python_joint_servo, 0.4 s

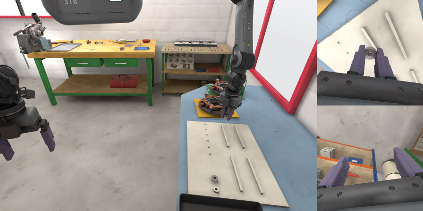R joints 65 56 -95 126 -77 -26 157, 307 -243 259, 0 0 -100, 0 100 0, 94. L joints 9 86 -76 98 -23 -11 26, 161 542 105, 0 0 -100, 92 39 0, 23. Torso joints 617. Base. Camera 753 -5 613, -82 25 -52, 30 95 -1
right.servo_j([1.128, 0.981, -1.652, 2.193, -1.336, -0.458, 2.739])
right.gripper.move(0.094)
left.servo_j([0.151, 1.502, -1.334, 1.703, -0.395, -0.191, 0.459])
left.gripper.move(0.023)
torso.move(0.617)
base.move(0.000, 0.000, 0.000)

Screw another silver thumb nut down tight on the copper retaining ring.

right.servo_j([1.128, 0.980, -1.652, 2.193, -1.337, -0.459, 2.740])
left.servo_j([-0.028, 1.566, -1.443, 1.532, -0.100, 0.034, 1.223])
left.gripper.move(0.000)
